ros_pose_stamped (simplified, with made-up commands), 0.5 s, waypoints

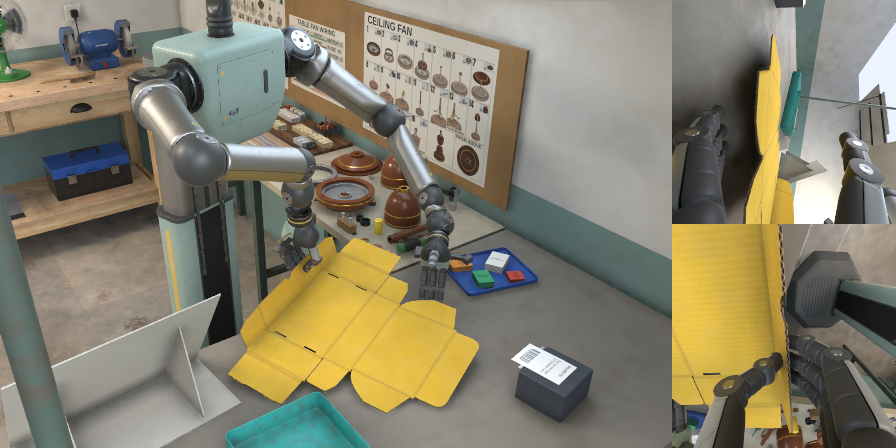R 366 -75 929, -10 16 -98, -99 -11 8, 0, tips 0 -9 144, 23 7 146, 0 6 146, -23 6 146. L 646 80 896, 41 -88 -23, 9 -22 97, 126, tips 0 75 145, 23 -73 147, 0 -74 147, -23 -74 147. Base. Camera 1297 -1147 1834, -53 69 -48, 79 61 0
right_pose: {position: {x: 0.3655, y: -0.0746, z: 0.9294}, orientation: {x: -0.739, y: 0.667, z: 0.089, w: 0.026}}
right_gripper: {position: 0.0000}
right_thumb: {thumb_x: 0.0000, thumb_y: -0.0087, thumb_z: 0.1439}
right_index: {index_x: 0.0230, index_y: 0.0066, index_z: 0.1458}
right_middle: {middle_x: 0.0000, middle_y: 0.0064, middle_z: 0.1460}
right_ring: {ring_x: -0.0230, ring_y: 0.0061, ring_z: 0.1461}
left_pose: {position: {x: 0.6463, y: 0.0798, z: 0.8964}, orientation: {x: 0.768, y: 0.167, z: 0.135, w: 0.604}}
left_gripper: {position: 0.1261}
left_thumb: {thumb_x: 0.0000, thumb_y: 0.0752, thumb_z: 0.1449}
left_index: {index_x: 0.0230, index_y: -0.0735, index_z: 0.1470}
left_middle: {middle_x: 0.0000, middle_y: -0.0736, middle_z: 0.1466}
left_ring: {ring_x: -0.0230, ring_y: -0.0737, ring_z: 0.1465}
base: {forward: 0.0000, left: 0.0000, turn_left: 0.000}

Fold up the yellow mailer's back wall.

right_pose: {position: {x: 0.3626, y: -0.0715, z: 0.9095}, orientation: {x: -0.740, y: 0.668, z: 0.068, w: 0.019}}
right_thumb: {thumb_x: 0.0000, thumb_y: 0.0103, thumb_z: 0.1332}
right_index: {index_x: 0.0230, index_y: -0.0042, index_z: 0.1411}
right_middle: {middle_x: 0.0000, middle_y: -0.0036, middle_z: 0.1411}
right_ring: {ring_x: -0.0230, ring_y: -0.0055, ring_z: 0.1405}
left_pose: {position: {x: 0.6623, y: -0.0009, z: 0.8927}, orientation: {x: 0.754, y: 0.167, z: 0.139, w: 0.620}}
left_index: {index_x: 0.0230, index_y: -0.0733, index_z: 0.1472}
left_middle: {middle_x: 0.0000, middle_y: -0.0733, middle_z: 0.1469}
left_ring: {ring_x: -0.0230, ring_y: -0.0734, ring_z: 0.1468}
base: {forward: 0.0000, left: 0.0002, turn_left: 0.000}
